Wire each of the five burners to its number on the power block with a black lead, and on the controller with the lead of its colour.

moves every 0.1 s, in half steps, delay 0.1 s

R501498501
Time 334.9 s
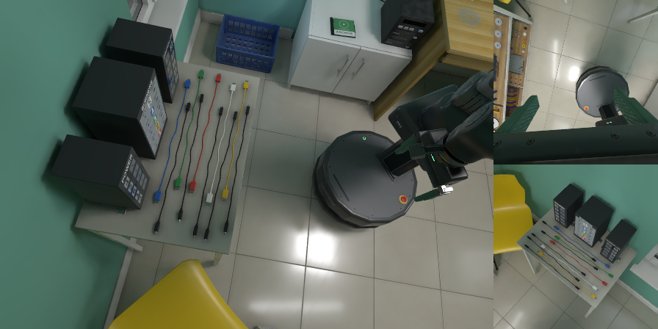C568 R616664308500600500479500598110e685579363

B502501498
B509504491
B518509482
B528513473
B536517466
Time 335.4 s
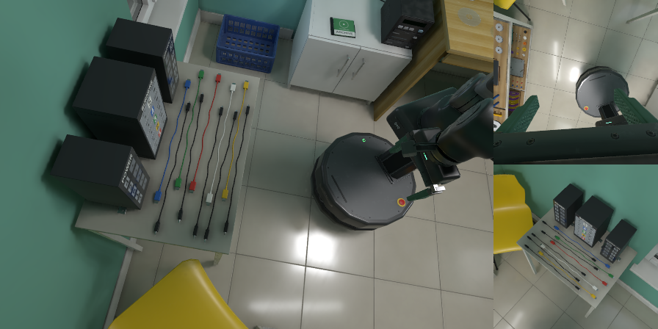C568 R607663307500600500484500599110e679579358

B543520459
B549522452
B554524447
B558526443
B561527441
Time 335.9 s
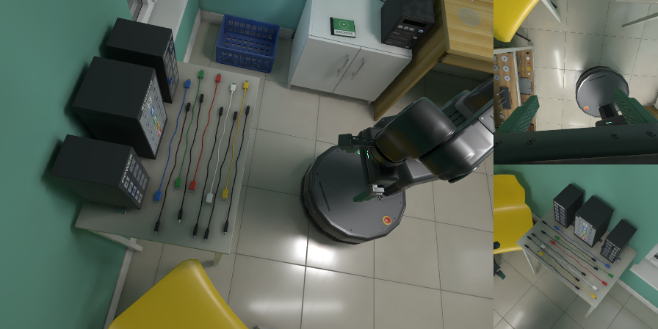C568 R573664307500600500502500600110e654579344

B563527439
B562527440
R500500503 B560526441
B557525444
B553523449
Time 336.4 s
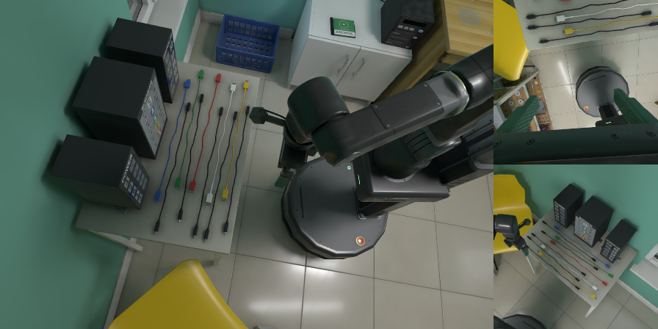C568 R532664315500600500525500597110e619579333

B547521454
B540518460
B533515468
B525512477
B515508485
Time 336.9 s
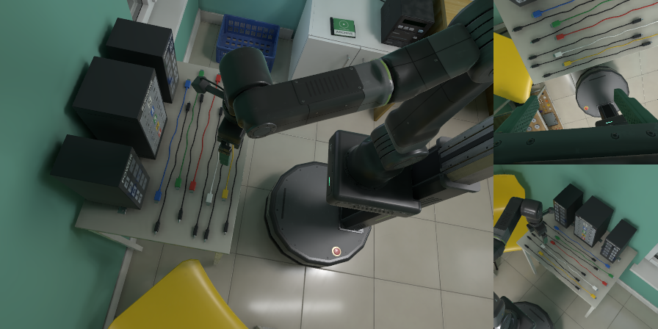C568 R508664325500600500538500593110e597579331

B506503493
hold
hold
hold
hold
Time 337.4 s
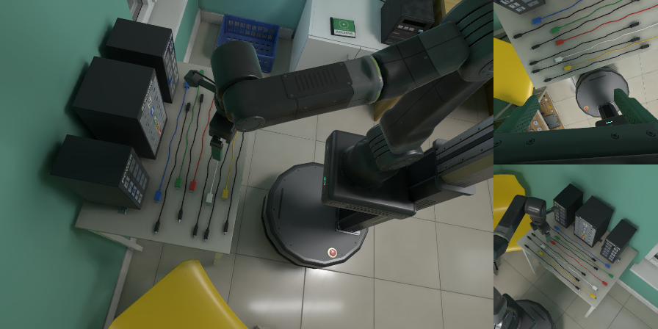C568 R507664326500600500539500592110e596579331

hold
hold
R499486510502498507500
R495474520506496514500
R493458531509494522500
R489448539510492528500
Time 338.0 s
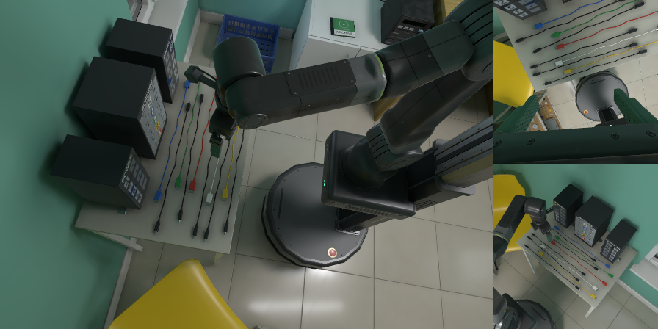C568 R506660329493600503537500593110e601578332

R488442543511490532500
R488440543513490533500
R488440543511490532500
R486440542510490534500
R486438542510490534500
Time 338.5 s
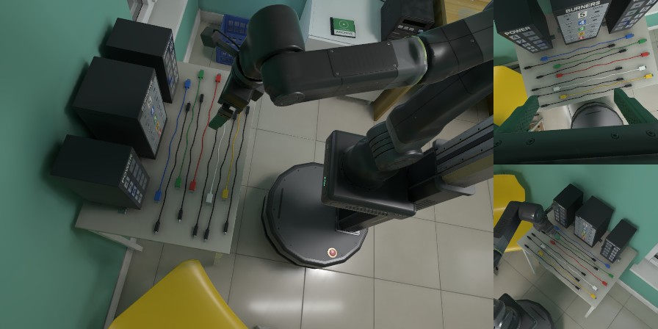C568 R502644340464593511528500596110e616575336

R486438542510490534500
R486438542507492534500
R487438540507492534500
R487440537507490534500
R490446534505492530500
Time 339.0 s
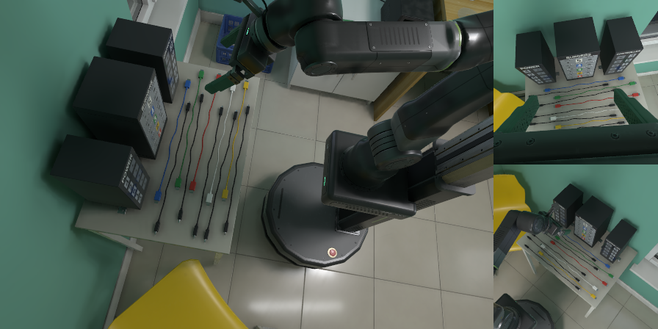C568 R498628351436576513519500598110e628575338

R491458527504494522500
R495470517504496517500
R498486509
hold
hold
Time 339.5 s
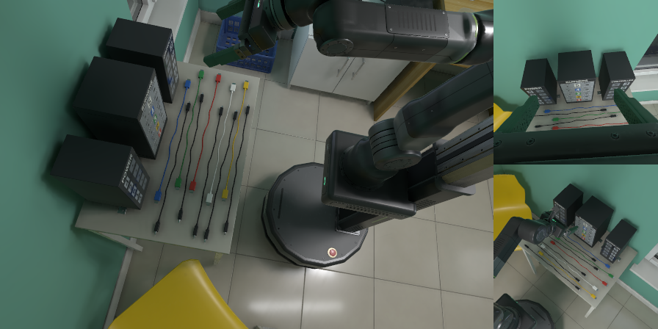C568 R496619357424564511515500599110e632576338

hold
hold
R500502500
R500510500e500510500
R500518500e500522500
R501526499e500530500
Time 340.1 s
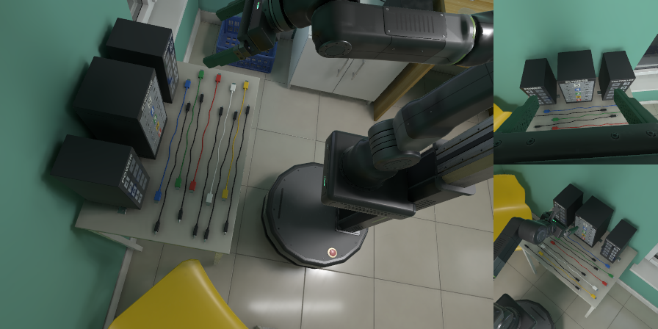C568 R496622357424564512515500599110e632578338

R501532499e501534501
R501538501e500538500
R501544501e500540500
R500552500e500540500
R500548500e500540500
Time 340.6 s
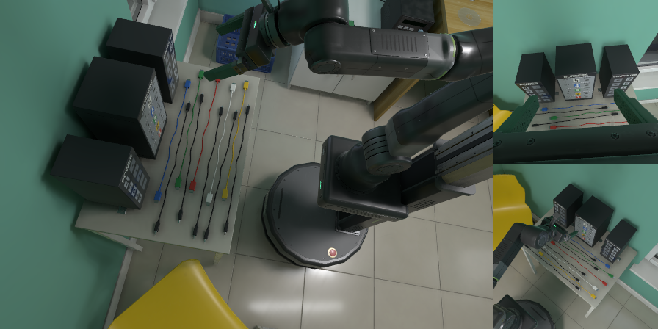C568 R496633357424564512515500599110e632588338

R500542500e500540500
R500538500e500540500
R500538500e500540500
R500540500e500540500
R501538499e500540500
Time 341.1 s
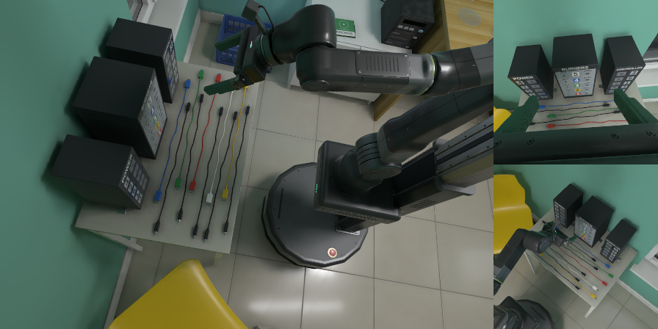C568 R496645357424564512515500599110e632599338

R501536499e500540500
R500538500e500540500
R500540500e500540500
R501540501e500540500
R501538501e500540500
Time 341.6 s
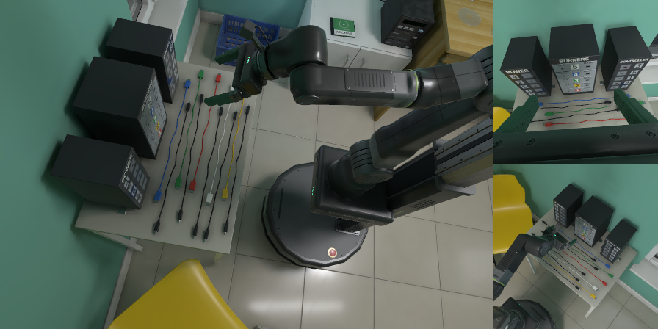C568 R496656357424564512515500599110e632610338

R500540500e500540500
R500540500e500540500
R500540500e500540500
R500538500e500540500
R501538499e500540500
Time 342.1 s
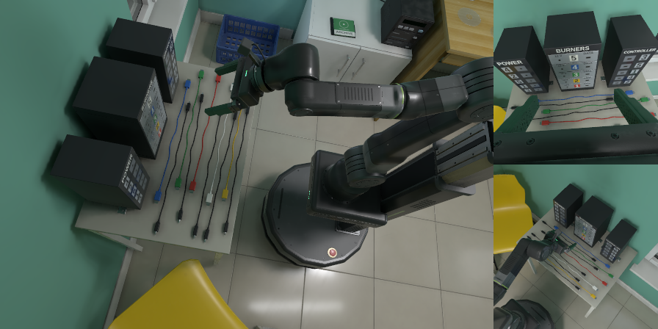C568 R496667357424564512515500599110e632621338

R501540499e500540500
R500540500e500540500
R500540500e500540500
R501538501e500540500
R501540501e500540500
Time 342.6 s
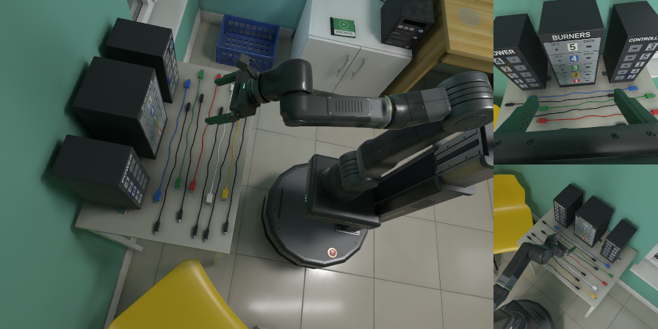C568 R496678357424564512515500599110e632632338

R500540500e500540500
R500540500e500540500
R500538500e500540500
R500538500e500540500
R500538500e500540500
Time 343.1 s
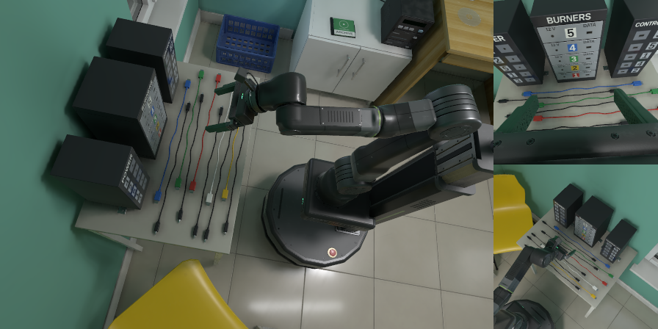C568 R496688357424564512515500599110e632643338

R500540500e500540500
R501538499e500540500
R501538499e500540500
R500536500e500540500
R501532501e500540500
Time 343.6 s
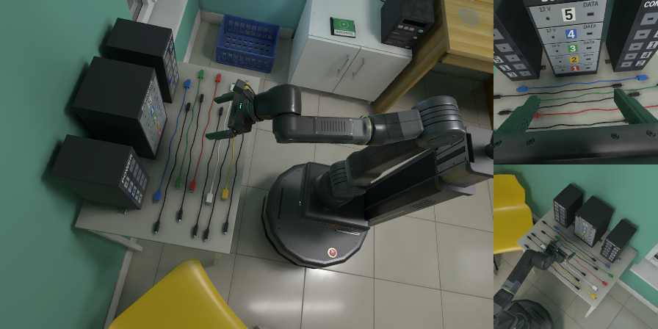C568 R496699357424564512515500599110e632654338

R501524501e503536500
R500516500e500522500
Re500508500
hold
hold
R498508511500504500460
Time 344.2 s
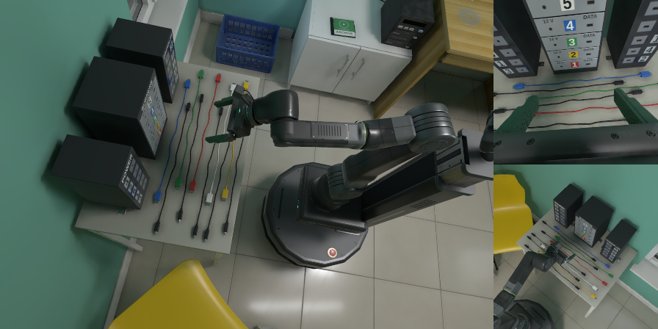C568 R496703357424564512515500599110e632659338

R493518526500512500460
R485530543500522500460
R478540559500528500500
R476546570500534500460
R475550575500536500460
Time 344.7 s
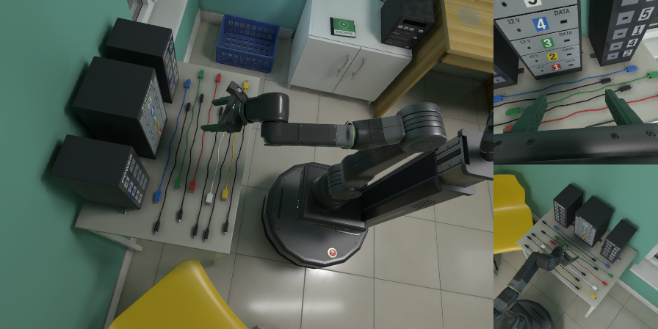C568 R492711370429565527536500593066e623659338

R475552575501536501474
R476550576501538501500
R478548575500538500500
R478548575500538500500
R476546576501538501500
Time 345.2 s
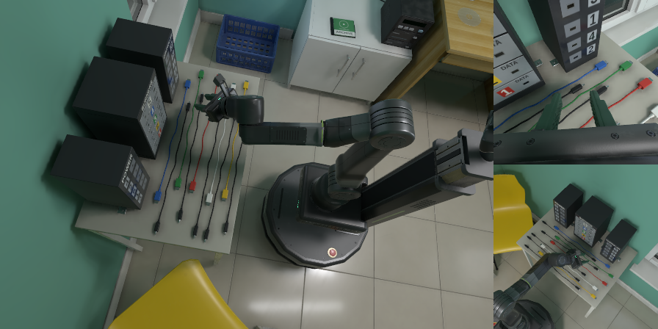C568 R485725390443565550566500575040e603660340

R472546575501536501500
R470542573500536500500
R468538571500536500500
R466532567501534501500
R467526562501530501500
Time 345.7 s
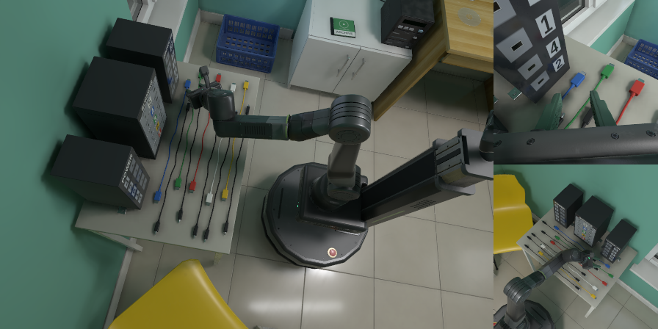C568 R476736410462564567587500549040e580668346

R475518548500524500500
R483510530500516500500
R492502514501508501500
hold
hold
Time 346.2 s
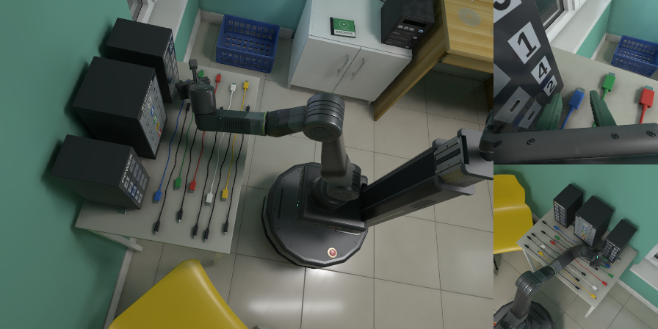C568 R472739418471564571593500537040e571673349

hold
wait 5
R496506510
R492516520499502499500
R494526519
R496524510
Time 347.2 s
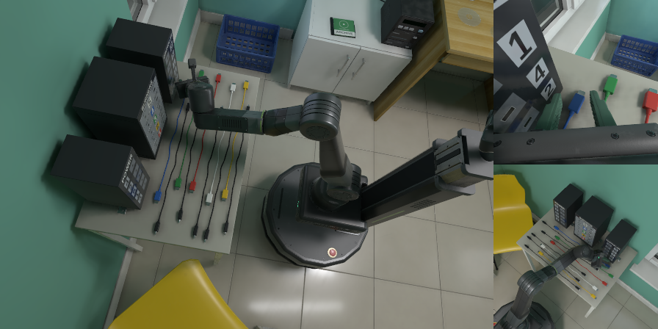C568 R470743421472565571593500536040e568675350

R500518503
R500510500
R501504499
hold
hold
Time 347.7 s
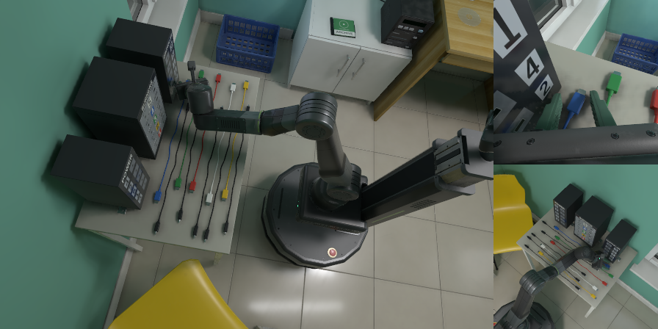C568 R470746421472565571593500536040e567676351

R501498499500500500460
hold
hold
hold
hold
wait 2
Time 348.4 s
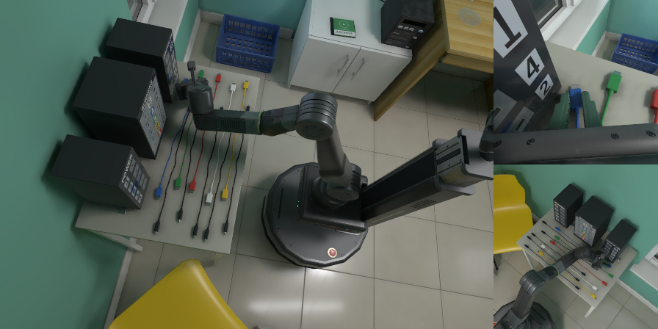C568 R470746421472565571593500536017e567676351

hold
R501476499501494501500
R503454497501488501500
R507448490500480500500
R509458481500470500500
R515466475500464500500
R516472474500464500500
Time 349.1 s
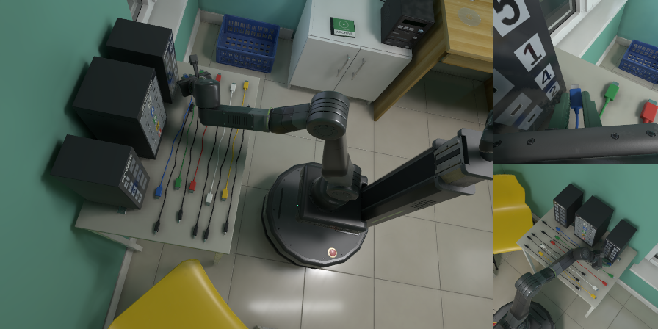C568 R471736418459564565585500553017e578669349

R514476473500464500500
R513478471500462500500
R516478471499462499500
R517478470499464499500
R516478471499464499500
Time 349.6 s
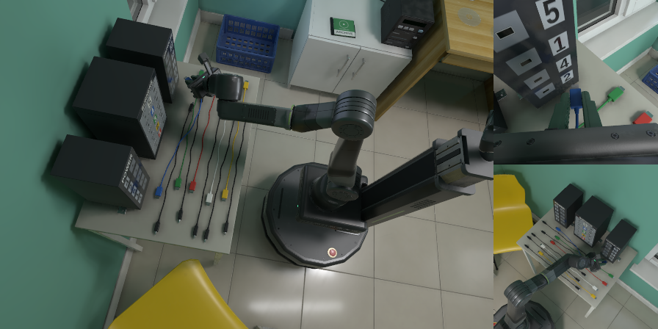C568 R475730411440565547561500579017e591664347

R514478473500464500500
R505484480500466500500
R492488485500470500500
R474494493500470500500
R463498499500468500500
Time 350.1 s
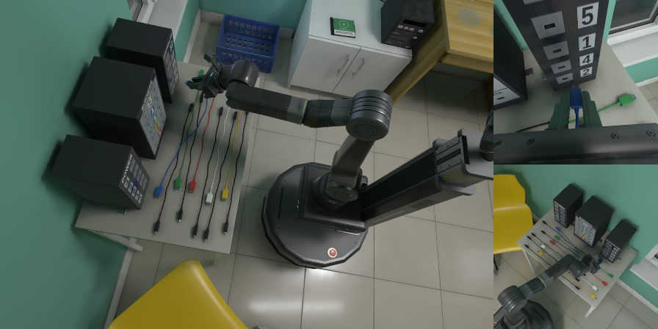C568 R476725405428565526534500594017e595663347

R466502501500474500500
R475500501500482500500
hold
hold
R501498499
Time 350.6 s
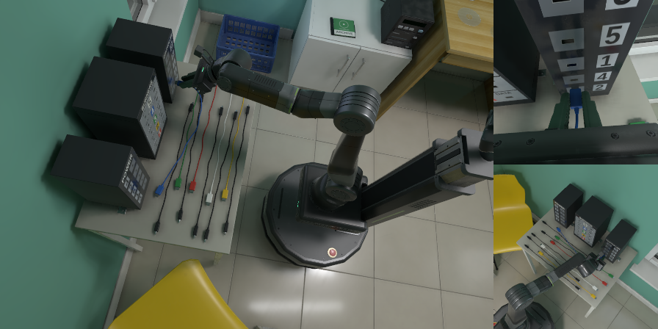C568 R469726406425565513517500598017e590665351

hold
R500498500
R492498500
R482500502
R477502501501498501500
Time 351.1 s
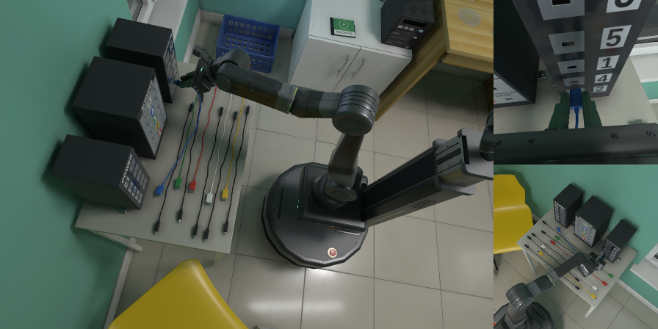C568 R466726406425565513518500598017e588666351

R479502502502498504500
R476504502
R472504504
hold
R482504502
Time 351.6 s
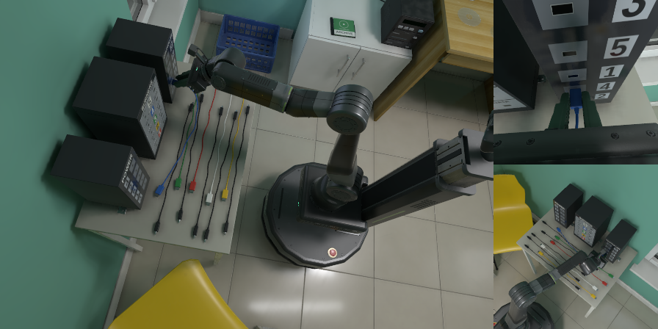C568 R464726406425565513517500599017e585667352

hold
hold
R489502500
R494500500501502501500
R501498499500502500500
R507496498
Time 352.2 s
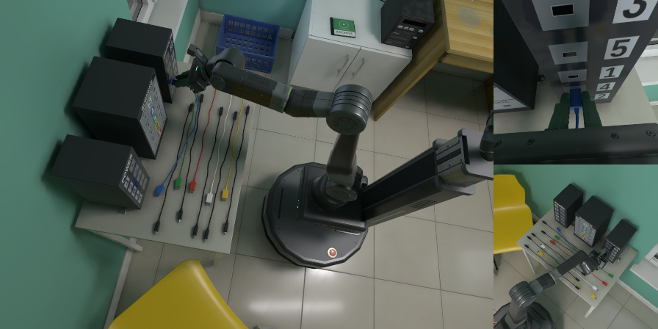C568 R464726406425565513517500599017e585666352

hold
R507496498500500500500
hold
hold
R504496498500500500510
R501496499500500500509
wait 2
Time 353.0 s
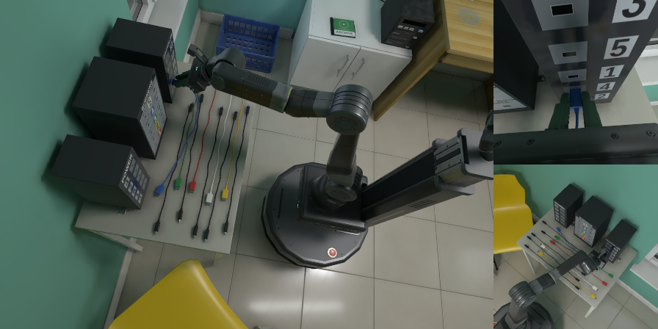C568 R464726406425565513517500599017e586666352

hold
R504496498
R522488496
R545476490500498500504
R561470469500492500500
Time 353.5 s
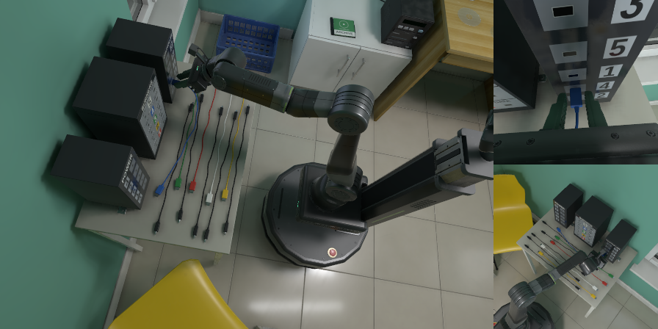C568 R467724406425565513517500599026e590665350

R560472447500484500500
R551482424500474500500
R539496408500466500500
R533504400500462500500
R527508397499460499500
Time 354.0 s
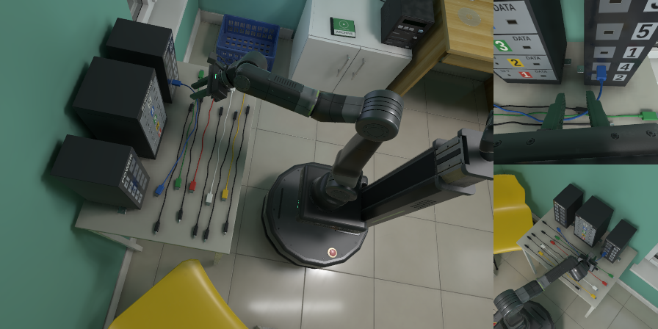C568 R480720387424564497495500600030e605660344

R520512399499460499500
R514516399500462500500
R510522398500462500500
R504526398500462500500
R503530399499462499500
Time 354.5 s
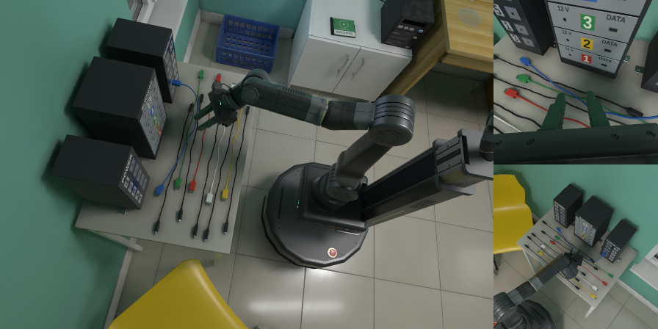C568 R485724360430565470460499592030e608660341

R502530401499462499500
R495528405500462500500
R484526411500462500500
R470524423500462500500
R455522437499462501500
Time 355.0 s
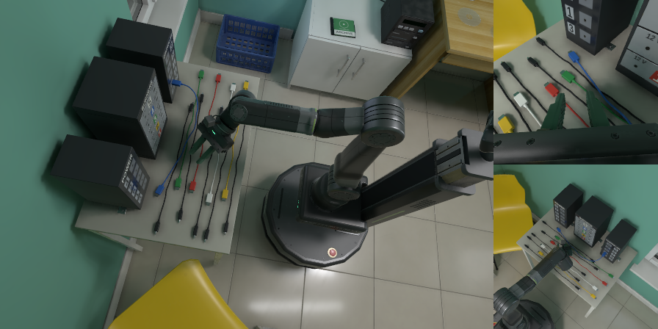C568 R482732334445565448431499572030e597662341

R443518450497466500500
R435516462499468499500
R431514469500470500500
R435514473499472501500
R447510478499478501500
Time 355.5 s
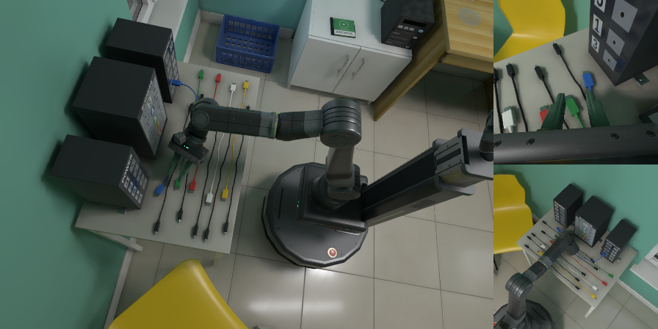C568 R465737323464565433412500547030e572672343

R463506485499486501500
R483502492500492500500
hold
hold
hold
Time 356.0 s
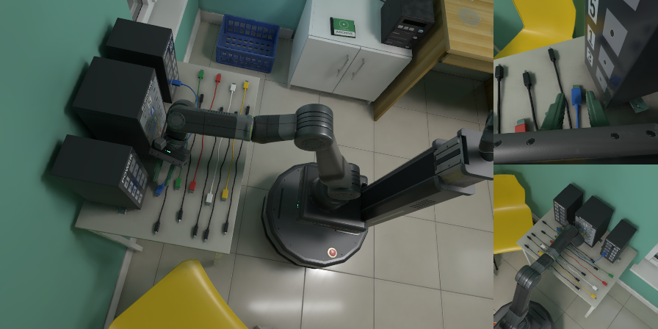C568 R458739320471565429408500538030e565676343

hold
hold
R497508489499502501500
R492518479
R495526482
R498528490
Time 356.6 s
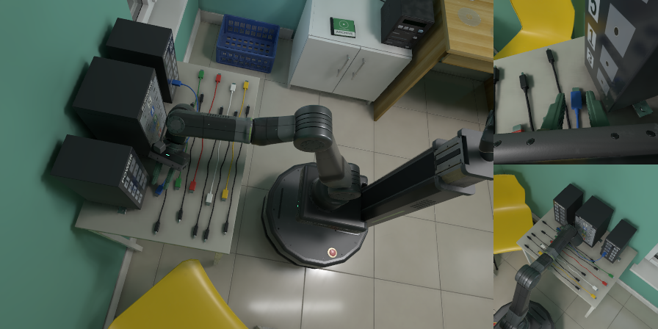C568 R457743317470564429408500539030e563677342

R498520496
R501510499500502500500
R503502500
hold
hold
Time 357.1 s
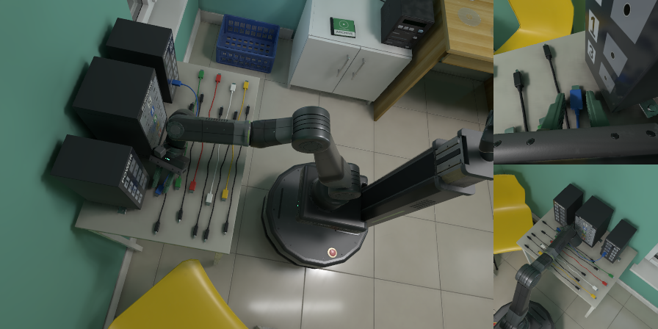C568 R457746316469564430408500540030e563677341

R501500501500500500470
hold
hold
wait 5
R513482504501504501500
R526464510501508501500
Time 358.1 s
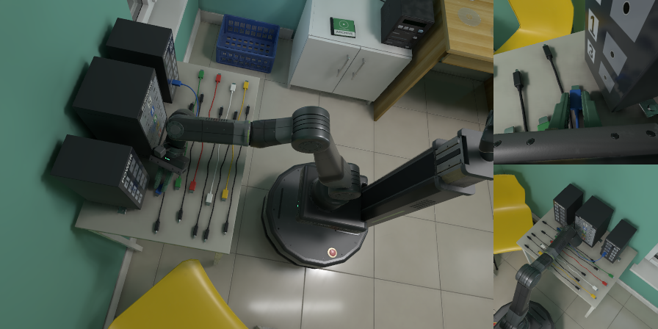C568 R458745317469564430409500541017e564676341

R543454518500518500500
R553458525500526500500
R557464533500532500500
R553470540500534500500
R537466551500536500500
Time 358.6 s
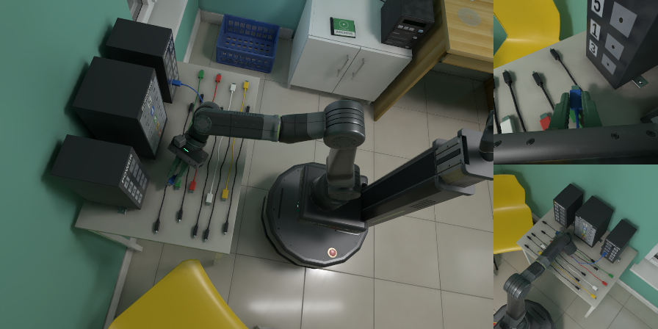C568 R471735324452564440422500562017e586665341

R524458560500536500500
R510450569501538499500
R502442575500538500500
R499440578500538500500
R498440579500536500500
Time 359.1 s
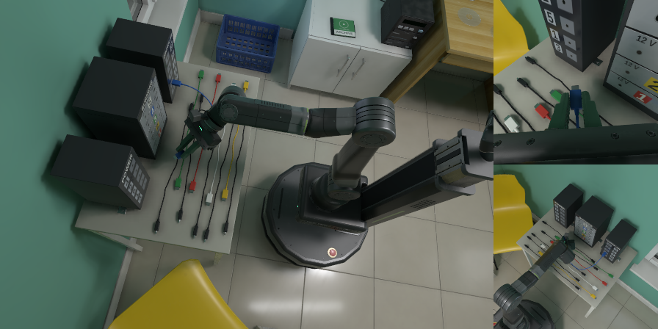C568 R473721343435564460448500585017e599661341

R498438579501536501500
R496438581501538501500
R496440578500538500500
R496444575500538500500
R487456561501538501500
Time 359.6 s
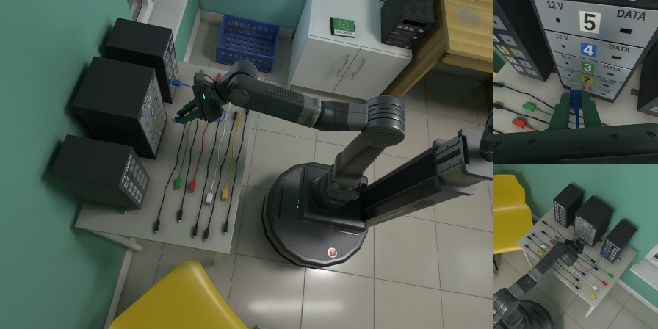C568 R472705365425564485480500598017e604660341

R476470543501536501500
R466488525500536500500
R462498514500534500500
R468500506501526501500
R479500502501516501500
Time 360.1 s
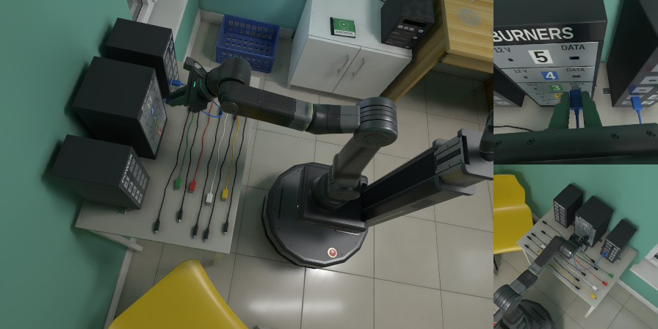C568 R464701372424564509511499599017e597662340

R490500502500508500500
hold
hold
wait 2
R496498502499500501500
R487498502
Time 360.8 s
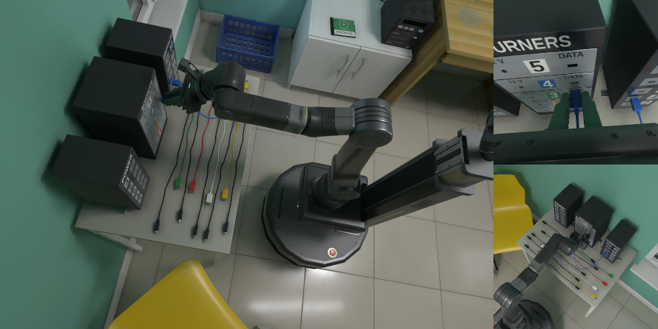C568 R462701373424564512515500599017e595662340

R482502502500500503500
R482504502502500504500
R480506504
R476506502500500503500
R482506502
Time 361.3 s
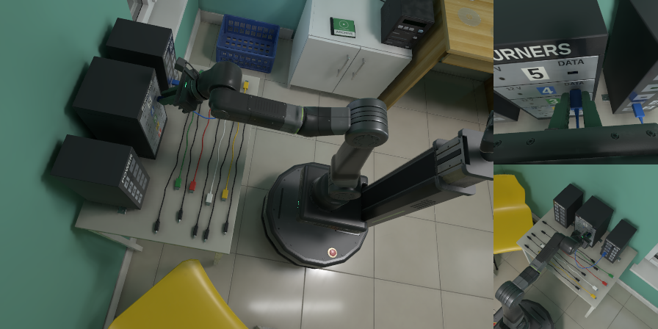C568 R458702373423563512515500599017e592663341

hold
hold
R490504502
R497500500500500500500
R503498500500500497500
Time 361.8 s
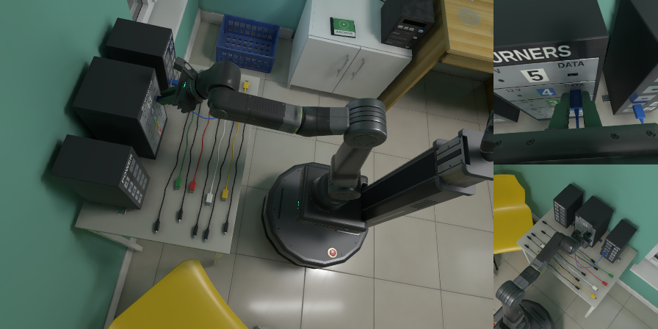C568 R458701373423563512515500599017e592663341

R507496498
R508496500
hold
hold
R504498498500500500510
R503498500
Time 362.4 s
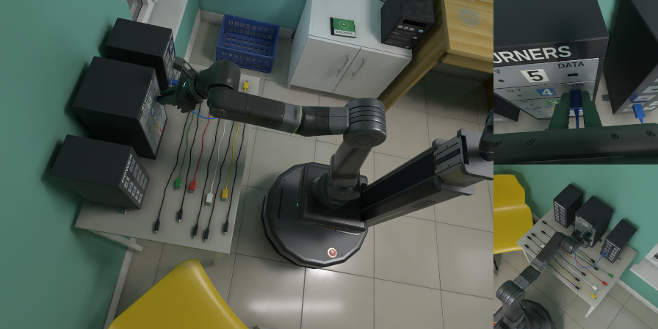C568 R458701373423563512515500599017e593663341

hold
hold
hold
R504498498
R522488496
R544476494500502500510
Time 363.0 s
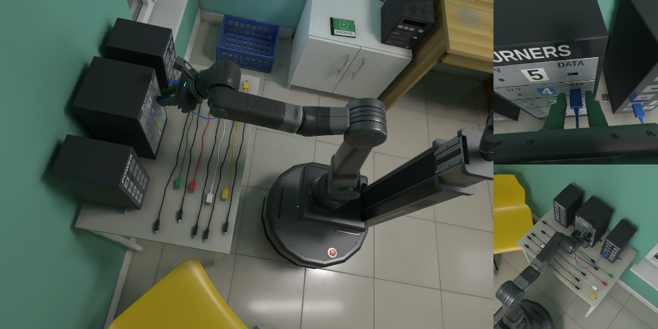C568 R460701373424564512515500599027e594663341

R568468497500506500500
R582472505500510500500
R594482519500518500500
R600494530499526499500
R601498536499530499500
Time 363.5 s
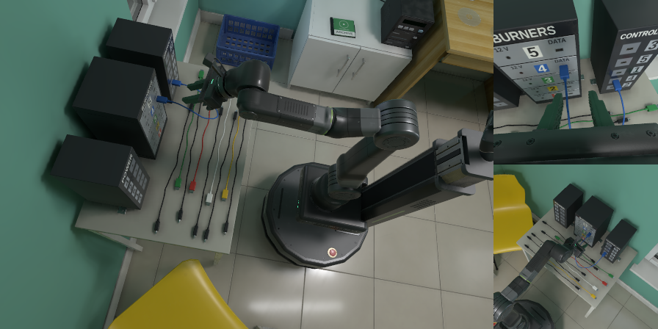C568 R483695376426564521528500596037e615659338

R599504540501532499500
R593516547501534499500
R579530556500536500500
R558548567500536500500
R538564573501534499500
